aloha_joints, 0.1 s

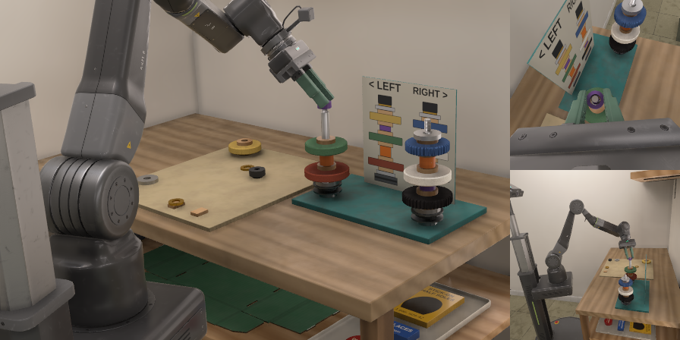R joints 0 38 81 -44 67 -72, 604 -193 212, 2 -64 -77, -100 -2 0, 25. Torso joints 471. Base. Camera -926 -705 617, 87 38 -32, 38 -92 -6
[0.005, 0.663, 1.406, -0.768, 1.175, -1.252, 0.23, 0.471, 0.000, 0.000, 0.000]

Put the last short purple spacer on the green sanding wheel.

[0.007, 0.679, 1.425, -0.779, 1.148, -1.227, 0.16, 0.471, 0.000, 0.000, 0.000]
